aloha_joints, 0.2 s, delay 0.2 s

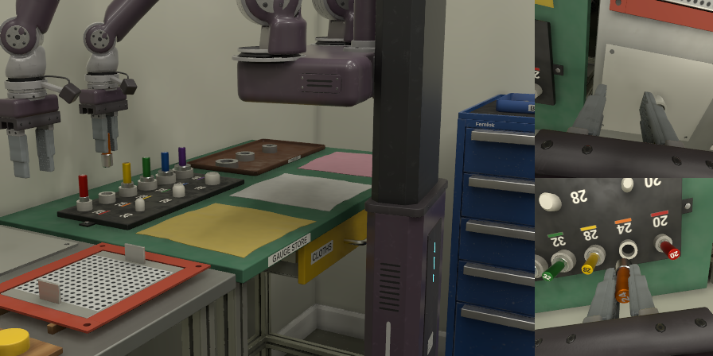R joints -38 58 21 56 0 46 44, 468 131 972, 0 0 -100, 11 99 0, 17. L joints 33 39 26 88 0 28 -39, 409 412 989, -1 -1 -100, 11 99 -1, 44. Torso joints 855. Base. Camera -466 1356 1262, 40 -88 -23, -91 -41 -1
[0.568, 0.676, 0.452, 1.533, 0.006, 0.489, -0.684, 0.47, -0.664, 1.008, 0.361, 0.971, -0.001, 0.801, 0.774, 0.18, 0.855, 0.000, 0.000, 0.000]

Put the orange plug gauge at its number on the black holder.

[0.568, 0.676, 0.452, 1.533, 0.007, 0.489, -0.685, 0.47, -0.676, 1.138, 0.340, 0.880, 0.003, 0.776, 0.783, 0.00, 0.855, 0.000, 0.000, 0.000]
